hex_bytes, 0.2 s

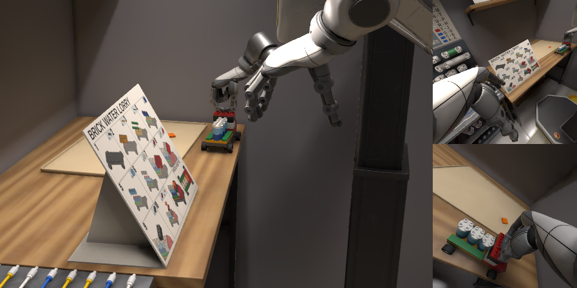R 34 480 1878, -1 100 0, -98 -1 21, 0, tips 19 45 119, 20 55 121, 7 48 69, -11 46 61. L 129 234 928, 15 94 31, 90 0 -44, 104, tips 9 10 133, 25 -112 135, 6 -113 135, -11 -113 131. Base. Camera 578, 1 30 95, 100 -2 0

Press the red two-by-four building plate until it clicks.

80080B756800800800FFF7CD6E68807BF90989E8017F38468007E68458027F87FF800800800000800800800800800800800800800800800800800800800
